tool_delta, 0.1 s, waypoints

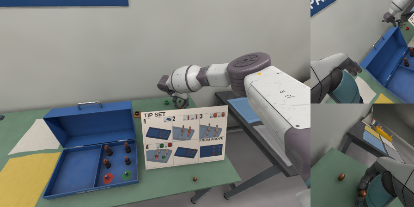R 192 627 667, 5 100 -3, 100 -6 -2, 23, tips 22 35 153, 30 79 155, 5 77 155. L -553 293 196, -1 100 1, -28 1 -96, 119, tips 22 14 152, 30 -130 154, 6 -130 154. Base. Head -10 42. Camera 649, 0 67 74, 100 0 0

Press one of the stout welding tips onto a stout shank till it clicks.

R500499500501501499489t500505500i500493500m500492499 L500500500500500498500 B500500500 E503499
